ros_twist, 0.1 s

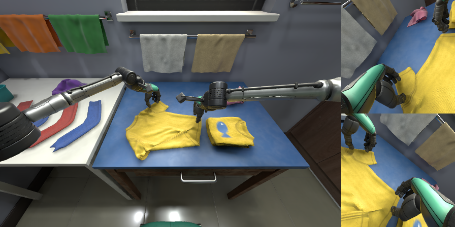R 562 -120 809, -1 1 -100, 100 -5 -1, 32, tips 15 23 125, 21 70 125, 4 70 125, -13 71 122, -28 73 109. L 673 90 793, -1 1 -100, -78 63 1, 36, tips 15 -21 125, 21 -72 126, 4 -73 125, -13 -73 122, -28 -75 109. Base. Head 0 33. Camera 183 0 1216, 70 0 -71, 0 -100 0

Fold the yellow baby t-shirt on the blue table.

right_twist: {linear: {x: 0.028, y: -0.021, z: -0.008}, angular: {x: 0.01, y: 0.00, z: -0.37}}
right_gripper: {position: 0.032}
right_thumb: {thumb_x: 0.000, thumb_y: 0.000, thumb_z: 0.000}
right_index: {index_x: 0.000, index_y: 0.000, index_z: 0.000}
right_middle: {middle_x: 0.000, middle_y: 0.000, middle_z: 0.000}
right_ring: {ring_x: 0.000, ring_y: 0.000, ring_z: 0.000}
right_little: {little_x: 0.000, little_y: 0.000, little_z: 0.000}
left_twist: {linear: {x: 0.018, y: -0.007, z: -0.010}, angular: {x: 0.00, y: -0.07, z: 0.11}}
left_gripper: {position: 0.037}
left_thumb: {thumb_x: 0.000, thumb_y: 0.000, thumb_z: 0.000}
left_index: {index_x: 0.000, index_y: 0.000, index_z: 0.000}
left_middle: {middle_x: 0.000, middle_y: 0.000, middle_z: 0.000}
left_ring: {ring_x: 0.000, ring_y: 0.000, ring_z: 0.000}
left_little: {little_x: 0.000, little_y: 0.000, little_z: 0.000}
cmd_vel: {linear: {x: 0.000, y: 0.000}, angular: {z: 0.00}}
head: {pan: 0.00, tilt: 0.00}
